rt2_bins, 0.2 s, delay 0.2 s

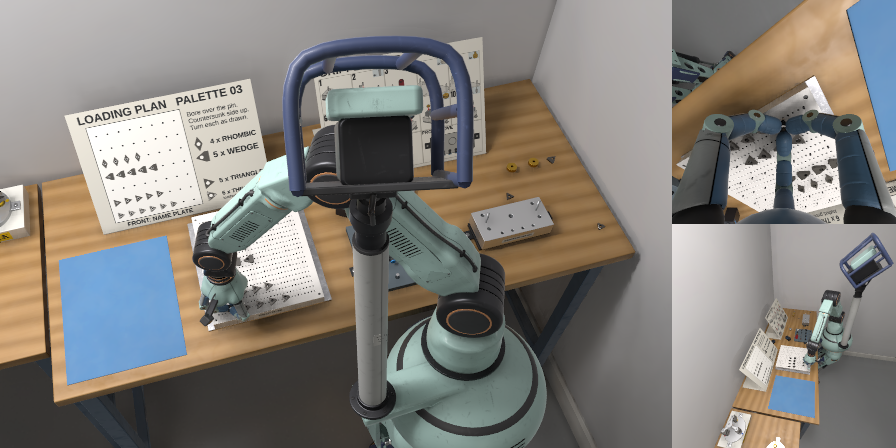R 213 426 45, 0 1 -100, 90 43 0, 7, tips 0 -12 132, 10 5 132, -10 6 132. Base. Camera -523 416 1409, 53 -17 -83, -31 -95 -1

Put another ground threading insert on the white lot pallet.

0 128 128 128 128 128 128 255 128 128 128 128 128 128 128 128 128 128 128 128
